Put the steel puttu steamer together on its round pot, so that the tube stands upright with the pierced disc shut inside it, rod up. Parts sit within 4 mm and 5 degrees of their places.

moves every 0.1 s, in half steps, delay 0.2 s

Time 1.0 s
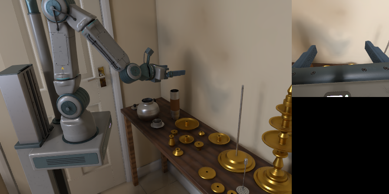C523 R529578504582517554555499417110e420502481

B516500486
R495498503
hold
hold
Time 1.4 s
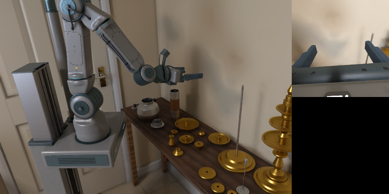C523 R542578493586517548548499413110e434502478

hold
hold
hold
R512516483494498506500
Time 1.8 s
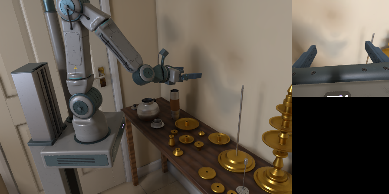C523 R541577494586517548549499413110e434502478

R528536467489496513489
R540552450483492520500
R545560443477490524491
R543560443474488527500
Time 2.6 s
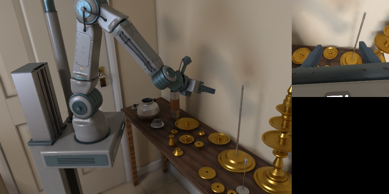C523 R554594478573548548558492419083e451504473

R531550451474490527493
R532548454474488527500
R532546454474488527493
R531546453474490527500
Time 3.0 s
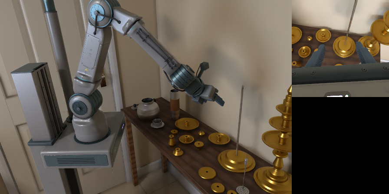C523 R561605468558569542566490426069e462508470

R529546453474490527492
R529548453474488527500
R531548451474488527493
R532548448474490527500
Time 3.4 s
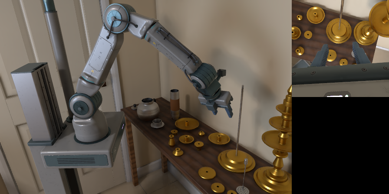C523 R567615458540586532574490433054e475515470

R533548446474490527492
R536552444474488527500
R538554443474488527500
R538556445476490526500
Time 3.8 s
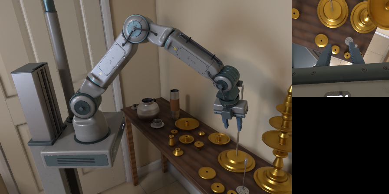C523 R574625447520597517581494441039e491526472

R534556448480492521500
R524552462487494513500
R513542479494498506500
R503524491497500503500
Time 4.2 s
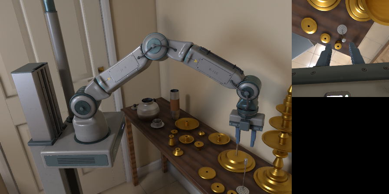C523 R582636436502600502585499447039e506544472

R501508498
hold
hold
hold
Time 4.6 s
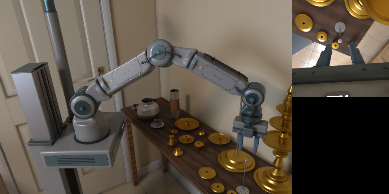C523 R583641434500600500585500448039e510550471

hold
R498518499
R497538497
R499550497
R500548500498500499500
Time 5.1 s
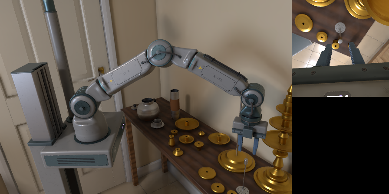C523 R582643434500600501585500448039e510550471

R500538500
R499526502
R498514499
hold
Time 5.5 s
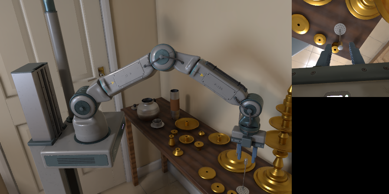C523 R582652434500600500585500448039e512554470

R500500500
R500500500500500500461
R500500500
hold
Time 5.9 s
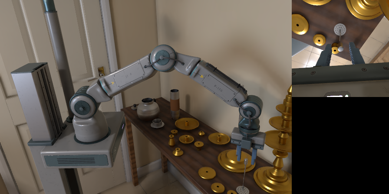C523 R582653434500600500585500448034e512555470

hold
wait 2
R500476500
R497454501
R487446514500498500500
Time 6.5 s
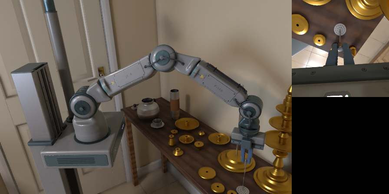C523 R582653434500600500585500448011e512555470

R470452532
R453454552499496502500
R442450567
R435450575500496500500
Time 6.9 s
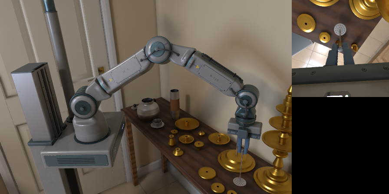C523 R578643438500600500586500449011e509547473

R434452577502496501500
R436456578502494501500
R439456581501494503500
R440456583499494502500
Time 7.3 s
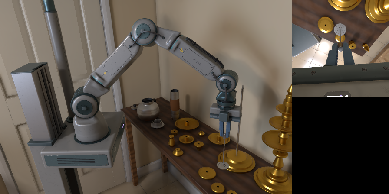C523 R565633453500600500588500452011e497531483

R441456586500494500500
R445458587500494500500
R447460588501494503500
R450462591501494503500
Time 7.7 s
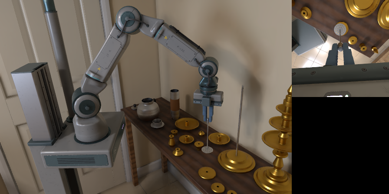C523 R552624471501600500590499456011e482520491

R453462594502494501500
R457462597500492500500
R461464597500492500500
R464466600500494500500
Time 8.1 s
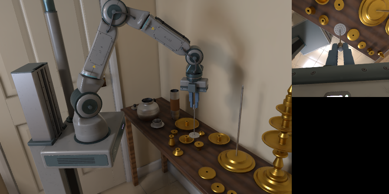C523 R542616489500600500592500460011e468512495

R468466601502494501500
R470468602501492503500
R476470604502492501500
R479472607500494500500
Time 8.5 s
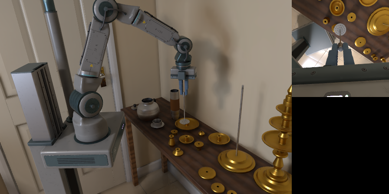C523 R534609510500600500594500465011e459508498

R481472606500494500500
R485474607500492500500
R489476606502494501500
R493478609502494501500
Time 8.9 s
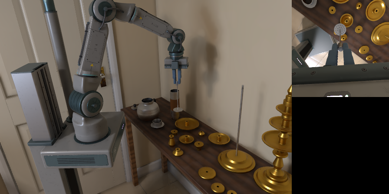C523 R530603532500600500595500469011e455508502

R497480609500494500500
R501482610500494500500
R505484609500494500500
R510486609502494501500
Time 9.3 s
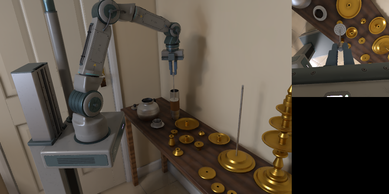C523 R528598554500600499596500474011e456511510

R512488608502494501500e524544565
R515492606500496500500
R516496603501496498500
R514502589501496498500
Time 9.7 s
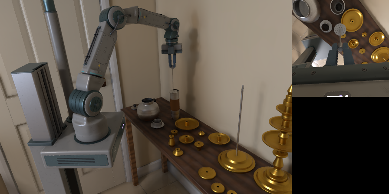C523 R531595577499600500597501477011e461519523

R512506570
R508516545502498501500
R506522525
R504516508
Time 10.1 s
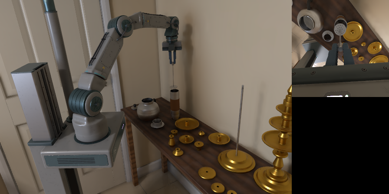C523 R533596594500600499598500479011e467530535

hold
hold
hold
hold
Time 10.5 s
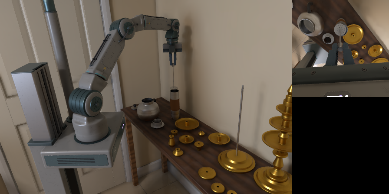C523 R534599596500600500598500480011e469533537

hold
R498498499
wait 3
R502506494498500499500
R503510491
R503514491
R504516495
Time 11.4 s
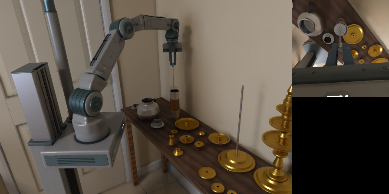C523 R534599596500600500598500480011e469533537

R503522499
R500532500
R498548499
R498566499
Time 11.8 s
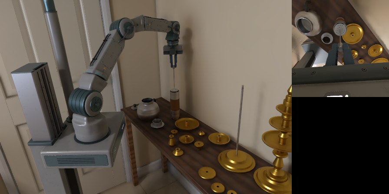C523 R534603595500600499598500480011e469533537

R500586500
R500602500
R501610498
R501608498
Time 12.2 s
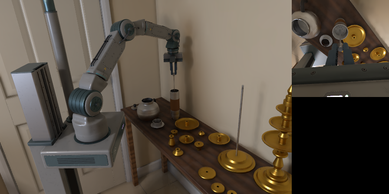C523 R534616595500600499598500480011e470536539

R501594498499500497500
R501576498
R499554497
R501536498
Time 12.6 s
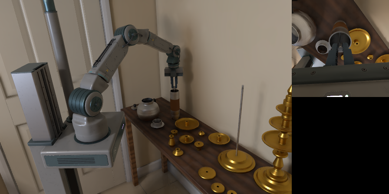C523 R534638595500600499598500480011e473543544

R501520498
R500510500
R498504499
hold
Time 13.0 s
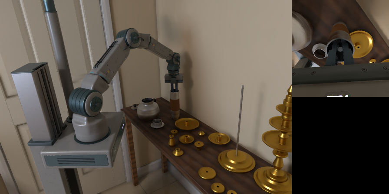C523 R534647595501600499598499480011e474546545

hold
hold
R500502500500500500510
R500496500500500500508
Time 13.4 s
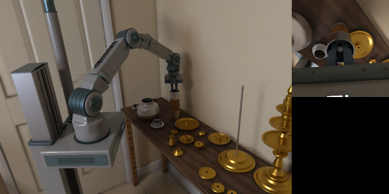C523 R534647595501600499598499480011e474546546

R500476500
R500452500
R497442497502502501500
R492448493
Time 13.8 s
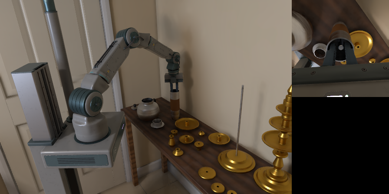C523 R534644595501600499598499480019e474546545

R477464482507504498500
R458482469512506496518
R439504454519510494500
R431524447524512491525
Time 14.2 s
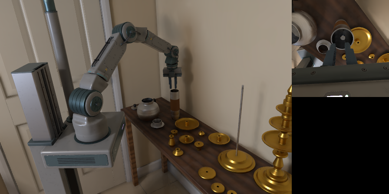C523 R531635592502600502597499478019e470538541

R431542447529514489500
R436552451531516489517
R446554459529516491500
R457554464524514491500
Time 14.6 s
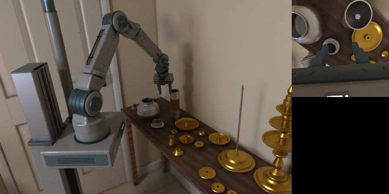C523 R517641582509597521595497469067e463524531

R464554469522512493513
R468554470517510493500
R473550474517508493500
R471550480519508494500e601554437
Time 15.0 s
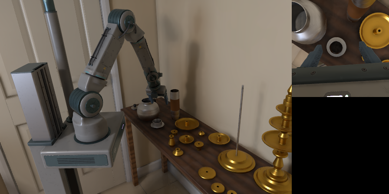C523 R508652575518592536591498460083e472522518

R474556483519508494500e599570451
R475562487516508495500
R485556495511506498500
R495544503507502498500
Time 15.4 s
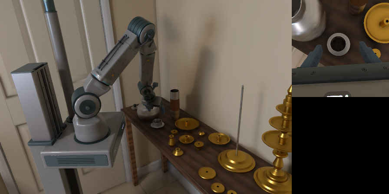C523 R502663571524586546589499454083e492532506

R501526504
hold
hold
hold
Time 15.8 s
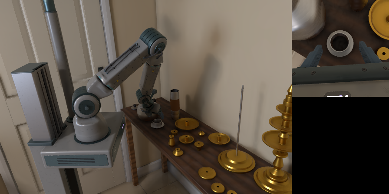C523 R501671571526583549588500452083e503544505

R501520509
R504542518502500501500
R507556523
R508554520
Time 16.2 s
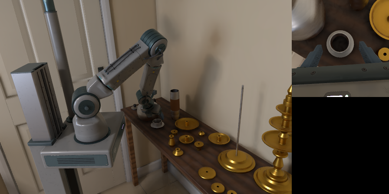C523 R501674572526583549588501453083e504546505

R506544515501500498500
R505532510
R503518503
hold
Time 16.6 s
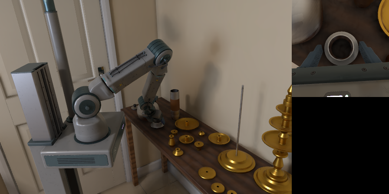C523 R503684576526583550588501452083e509558509

R500500500
R500498500500500500460
R500498500500500500460
R500500500500500500463
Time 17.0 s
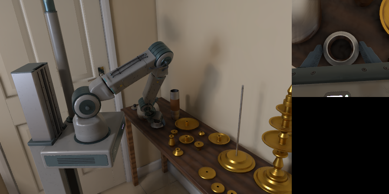C523 R503685576526583550588501452083e510560510

R500500500
hold
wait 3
R500474500e485470501
R498444499
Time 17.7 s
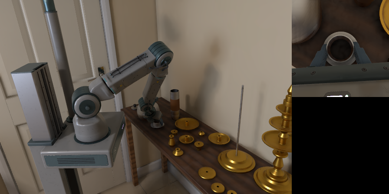C523 R503685576526583550588501452056e510560510

R492416499
R485402499500498500500
R472396501
R458398507500498500500
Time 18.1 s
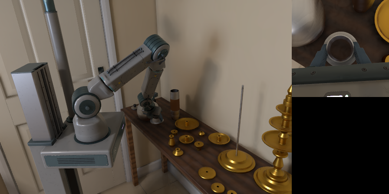C523 R503675576526583550588501452056e505550509

R450404523500498500500
R452412541500498500500e403418520
R462430568500496500500e409442539
R474448588e423466552
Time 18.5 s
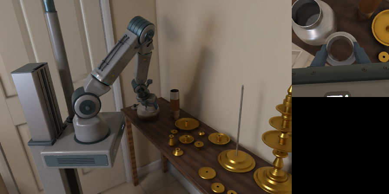C523 R495655578526583550589500454056e489529507

R489472600e444494566
R500492599502498501500e459512571
R507510587e479524567
R509520566500498500500e494530555
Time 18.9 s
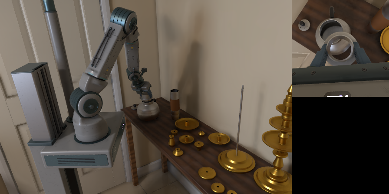C523 R489643594525583550589500455056e473521517

R506526538
R503528516
R501518504
hold
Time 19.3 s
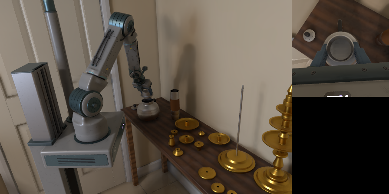C523 R490647609524583551590501456056e470527528

hold
hold
R501502498
R499506497
R499510497
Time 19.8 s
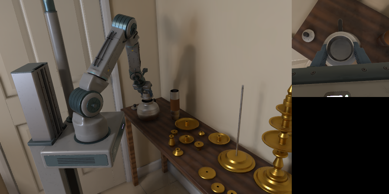C523 R490649609524583551590501456056e472529529

R498510499
R500510500
R498510499
R499510497
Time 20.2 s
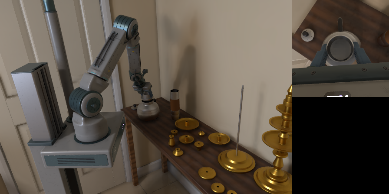C523 R490651609524583551590501456056e474530529

R499510497
R500510500
R500510500
R500510500
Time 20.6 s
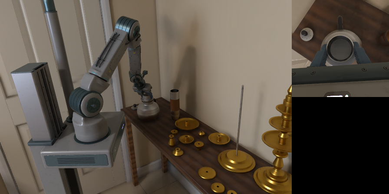C523 R490653609524583551590501456056e476532530

R501508498
R501508498
R500510500
R500508500
